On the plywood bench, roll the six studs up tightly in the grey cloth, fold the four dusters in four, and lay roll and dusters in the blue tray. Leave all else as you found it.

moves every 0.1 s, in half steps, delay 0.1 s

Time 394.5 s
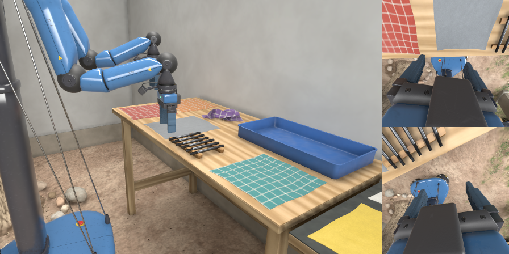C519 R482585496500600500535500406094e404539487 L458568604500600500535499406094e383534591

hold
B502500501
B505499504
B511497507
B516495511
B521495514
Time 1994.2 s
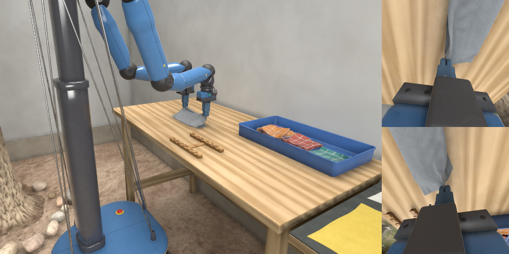C519 R524606606500600500584500554002e472550545 L496606652500600500416501445002e421550622

R488480492503500497500 L488478492503500497500
R485480491503500497500 L485480491503500497500
R485480491503500497500 L484480489503500497500
R484482489503500497500 L484480489503500497500
R484482489503500497500 L484484489503500497500
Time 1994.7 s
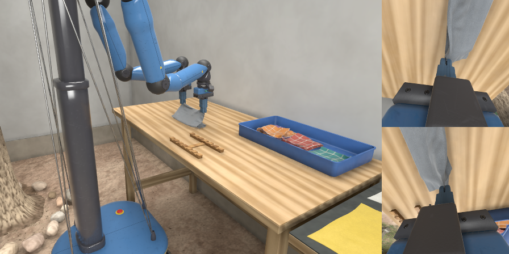C519 R520600604503600502584496554002e468552541 L492600649504600503416504445002e416552619

R482484488500500496500 L484486489503500497500
R482488488502500495500 L481488486503500497500
R479490487503500497500 L479488487502500495500
R477488486503500497500 L477488486
R476488484502500495500 L476490484503500497500
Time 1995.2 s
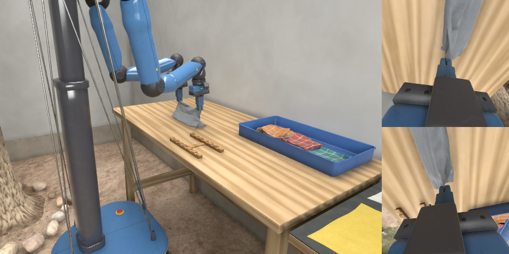C519 R515596601507600505584491554002e463554536 L487596646508600505417509446002e409554616

R476490484503500497500 L478492484503500497500
R478492485503500497500 L478492485502500495500
R482494488 L482494488
R487496490501500497500 L485496491502500499500
R493498494 L491498495502500499500
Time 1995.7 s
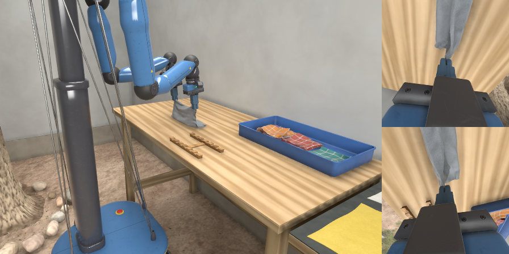C519 R509594597511599507583487554002e458555530 L481594642511599507417514446002e401555613

R497500499
hold
hold
hold
hold
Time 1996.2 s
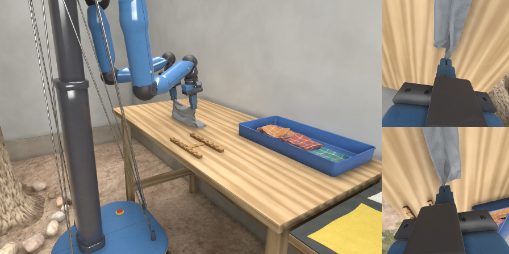C519 R508594596512599507583486554002e457555529 L480594641512599508417514446002e400556613

R493500494 L493500494
R484502489501500497500 L484502489
R477504486503500497500 L476504484501500497500
R472506482 L470506481
R470508481501500497500 L467508480503500497500
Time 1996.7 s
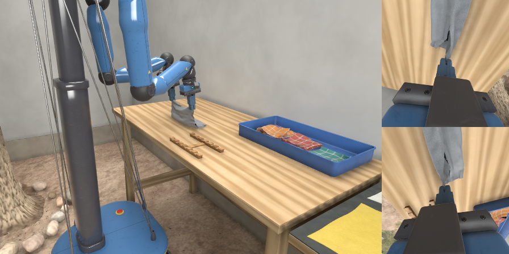C519 R505594594513599508583485554002e455556525 L477594640512599508417515446002e396556611

R470510481 L467510480
R470512481502500499500 L470510481501500497500
R472512482502500499500 L472510482
R475512483 L475514483
R476512484 L478514484
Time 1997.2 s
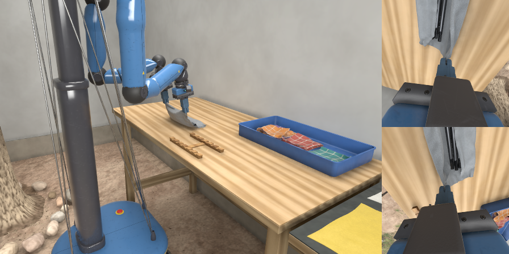C519 R497597589514599509583483554002e449556516 L469597634515598510418518446002e384556608

R477516486 L478516484
R479518487 L477518486
R480520485 L479520487
R481522486 L482520488
R482522488 L482522488
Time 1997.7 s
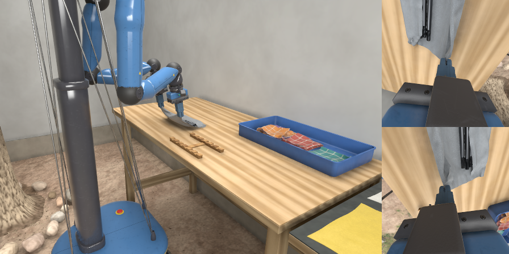C519 R491602585515599509583483554002e446555510 L462602630515598510418518446002e377554607

R484520489 L483522490
R485520491 L485520491
R486520493 L488520492
R488522492499500503500 L488522492499500503500
R490524491 L488524492
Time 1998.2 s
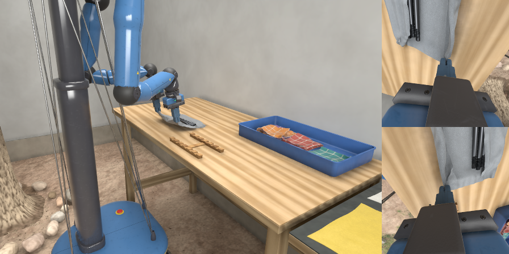C519 R487607582514599509583483554002e444554505 L458608627515598510418518446002e371553606

R490522493499500503500 L490524493497500503500
R491520495499500503500 L491522495
R491518495 L493518494
R493516494498500501500 L493516494498502501500
R494514496 L494514496
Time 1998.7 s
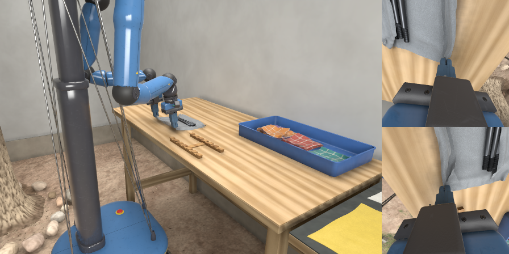C519 R484614581512599508583485554002e444554503 L456614625512599508417515446002e370553606

R495512498 L495512498500500500500
R497510497 L497510497
R499508498 L499508498
hold
hold
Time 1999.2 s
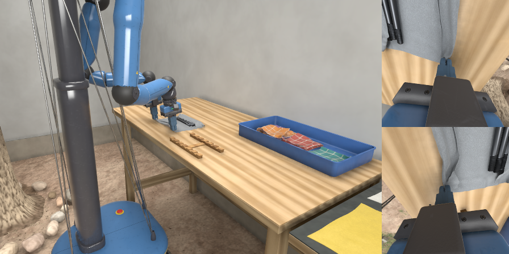C519 R483617580512599507583486554002e444554503 L455617625512599508417515446002e369553606

L498502501
hold
R500500500500500500511 L498502501501500502510
hold
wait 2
L500500500
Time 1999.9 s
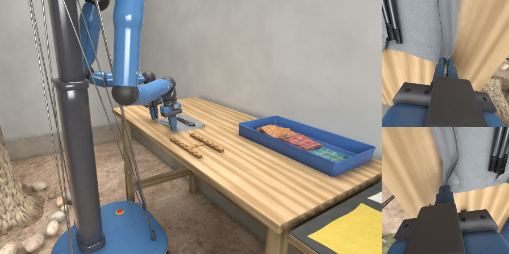C519 R483617580512599507583486554006e444554503 L454617625512599508417514446012e369553606

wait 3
R500498500
L500498500
R499498498 L500496500
R500494500 L500492500
R500488500499500503500 L500488500498500501500
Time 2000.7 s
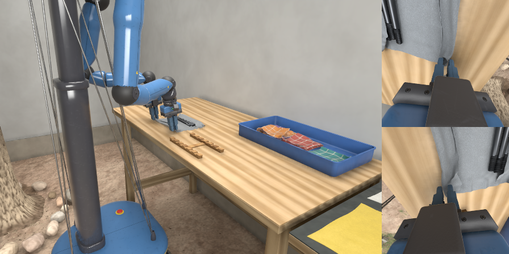C519 R483617580512599507583486554013e443554503 L454617625512599508417514446012e369553606

R501482502 L503482501
R503478503499500503500 L503478503497500503500
R503482503497500503500 L503482503
R503488503497500503500 L505488502497500503500
R506492508497500503500 L511492500
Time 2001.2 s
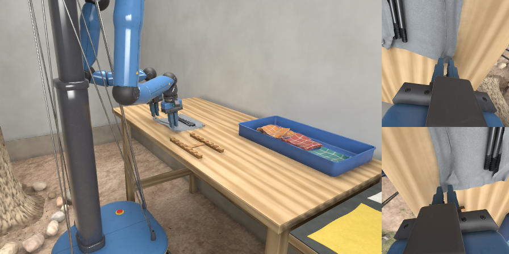C519 R483613580510599507583488554013e444554504 L455613625510599507417512446012e371553606

R509498516497500503500 L518496496499500503500
R512502523497500503500 L530500493498500505500
R515502530497500503500 L539502489498500505500
R516500537497500503500 L546502486497500503500
R516502537498500505500 L550504485497500503500
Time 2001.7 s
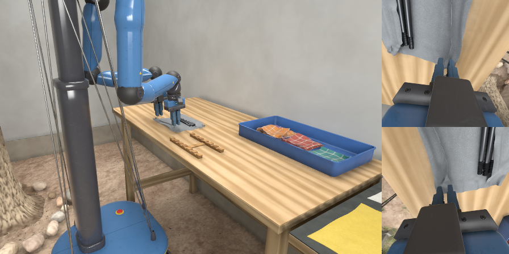C519 R486612585506600504584493554013e447555512 L461612624506600505416508446012e379555608

R515502535 L546502486497500503500
R514502531499500503500 L540502487
R509504525 L530504489498500501500
R505504515 L521504493
R503508507500500500500 L509508496
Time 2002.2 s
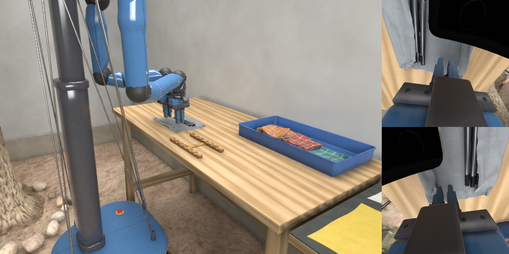C519 R490613594503600502584496554013e452556522 L473613620504600503416504446012e392556610

R501512502 L502512499500500500500
R500516500 L497516499
R499518498 L497518499
R499516498 L500518500
R497512499 L500514500
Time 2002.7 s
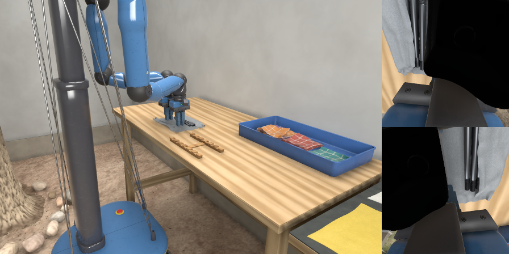C519 R490617595503600502584496554013e453556523 L474617620503600502416504446012e393556610

R495506498 L497506497
R493502494 L491502495
R488500492 L488500492
R484500489 L484500489
R483500490 L482500488
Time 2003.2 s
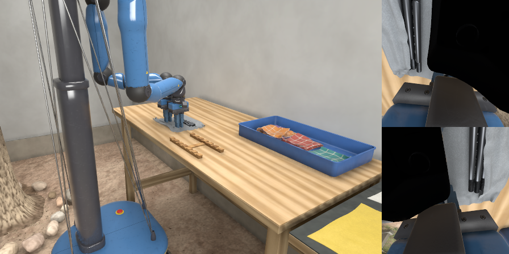C519 R489618594503600502584496554013e452556521 L473619619503600502416504446012e391556610

R483500490 L482500488
R484500489 L484500489
R484500489 L485500491
R484500489 L485500491
R484500489 L484500489
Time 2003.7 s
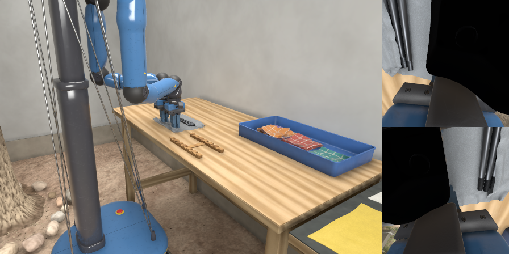C519 R484618591503600502584496554013e450556517 L468619616503600502416504446012e386556610

R484500489 L484500488
R484500489 L483500490
R483500490 L483500490
R483500490 L484500488
R484500488 L482500488
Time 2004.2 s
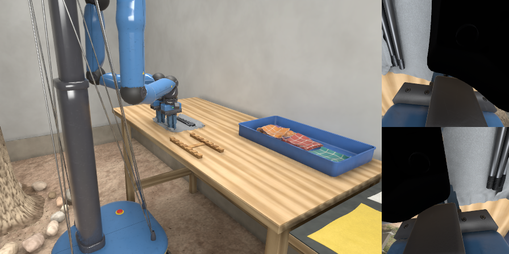C519 R480618588503600502584496554013e448556513 L464619613503600502416504446012e382555610

R484500488 L482500488
R483498490 L482500488
R483500490 L482500488
R482500488 L483500490
R484500489 L484500489
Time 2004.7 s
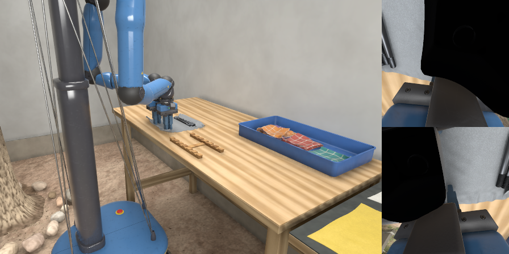C519 R475618585503600502584496554013e447555509 L459619610503600502416504446012e377555611

R484500489 L484500489
R484500489 L484500489
R485500491 L484500489
R485498491 L485500491
R487498490 L485500491
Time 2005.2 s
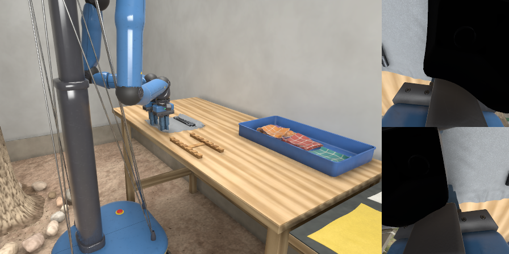C519 R471619583503600502584496554013e447554505 L455619607503600502416504446012e373554612

R488500492 L487500490
R488500492 L490500491
R490500493 L489500494
R491500495 L489500496
R491500495 L491500495
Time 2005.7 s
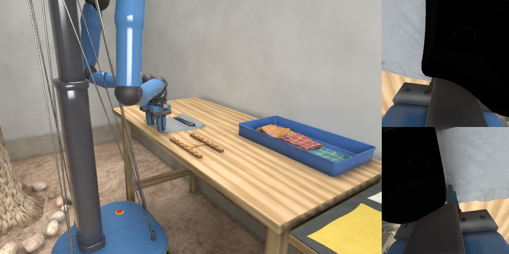C519 R468618580503600502584496554013e447554502 L451619605503600502416504446012e370553613

R491496495 L493494494
R493490494 L493490494
R493486494 L494486496
R494482496 L494482496
R496482500 L497482497
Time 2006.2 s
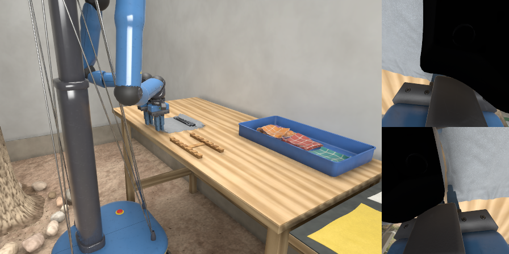C519 R465617579503600502584496554013e447553500 L449617603503600502416504446012e368553614

R497486499 L497486499
L497492499
hold
hold
hold
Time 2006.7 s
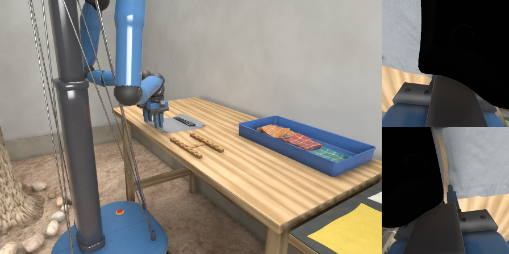C519 R465614579503600502584496554013e447553499 L448614603503600502416504446012e367552614

R503496503500500500496 L505496502500500500497
R507492506500500500494 L509492505500500500494
R512490508 L512492508
R517490510 L516492511500500500488
R520492511500500500494 L519492514
R521496513 L522492515
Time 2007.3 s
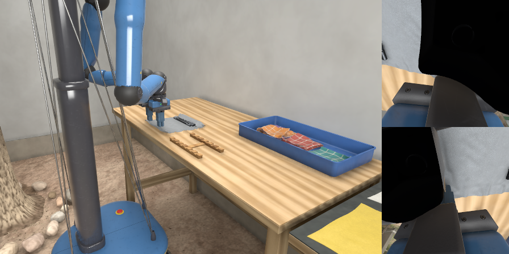C519 R467612580503600502584496554004e447554501 L451612604503600502416504446000e369553613

R525498517 L524496516
R529498520498500501500 L530500518
R534500522 L536500523499500503500
R538500527 L542500525
R544500531499500503500 L545500528499500503500
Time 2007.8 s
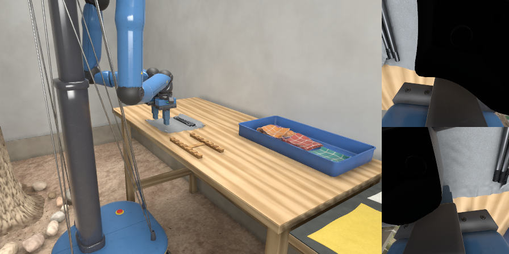C519 R475611585502600501584497554000e447555509 L458612609502600502416503446000e377555611

R548502534 L549502531
R548502536498500501500 L551502532499500503500
R546502535498500501500 L550500530
R545502533499500503500 L548500529499498503500
R544500531499500503500 L545502528499500503500
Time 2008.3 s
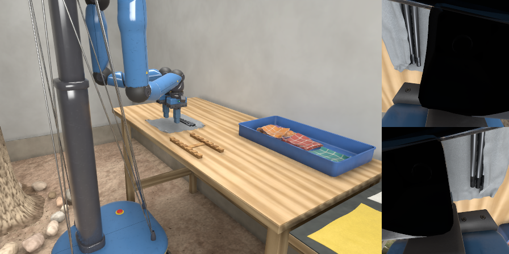C519 R487612594500600500584500555000e452556523 L472612618500600500416500446000e392556610

R538500527499500503500 L540502526498500501500
R532502523498500501500 L536502522498500501500
R526504519 L527502517
R519502514500500500500 L519502514
R512504508 L512504508
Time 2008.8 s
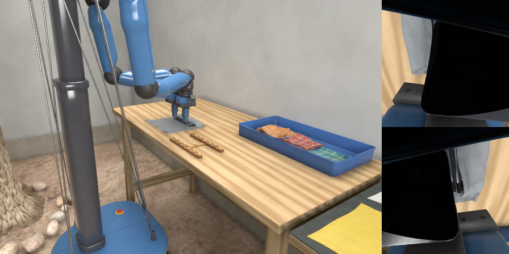C519 R498613602498600498584502554000e459555533 L482613624498600499416498446000e404555612

R506506504 L508506503
R503506503 L505508502
R503508503 L503508503
R503508503 L503508503
R503504503 L503506503
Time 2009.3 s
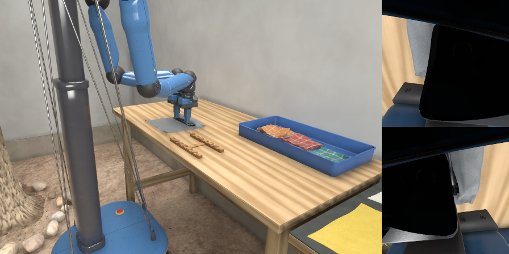C519 R500615603498600499584502555000e460554535 L485615626498600499416498446000e407555613

R505502502 L503502503
R508500503 L506500504
R509500505 L510500507
R510500509 L511498506
R513500510 L512498508
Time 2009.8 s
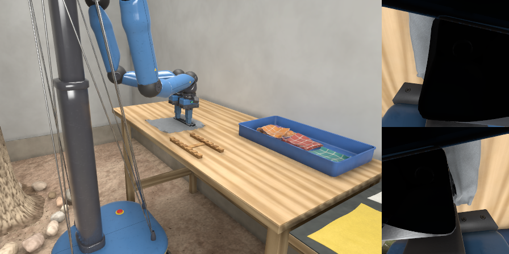C519 R501615604498600499584502554000e461554537 L486616627498600499416498445000e409554613

R512498508 L513500510
R512498508 L515500509
R515500509 L515500509
R517500510 L516500511
R516500511 L516500511
